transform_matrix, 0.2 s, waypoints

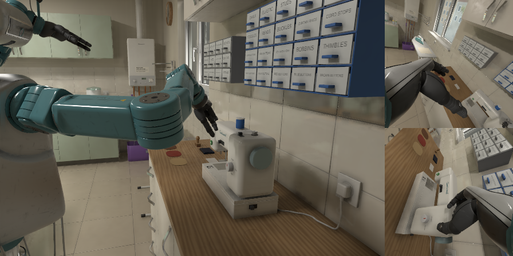R 473 -472 307, 20 -41 -89, 96 26 9, 31, tips 15 15 124, 15 78 125, 7 44 74. L 381 43 601, 40 -79 -47, -87 -49 9, 96, tips 15 12 123, 21 -106 124, 4 -106 125. Camera -305 -847 503, 84 50 -21, 51 -86 0
right matrix: -0.196 0.960 0.198 0.473 0.875 0.263 -0.407 -0.472 -0.443 0.094 -0.892 0.307; gripper: 0.031; thumb: 0.015 0.015 0.124; index: 0.015 0.078 0.125; middle: 0.007 0.044 0.074
left matrix: 0.295 -0.869 0.398 0.381 -0.371 -0.488 -0.790 0.043 0.881 0.085 -0.466 0.601; gripper: 0.096; thumb: 0.015 0.012 0.123; index: 0.021 -0.106 0.124; middle: 0.004 -0.106 0.125

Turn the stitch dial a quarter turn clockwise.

right matrix: -0.262 0.937 0.232 0.469 0.791 0.346 -0.505 -0.468 -0.553 0.051 -0.832 0.293
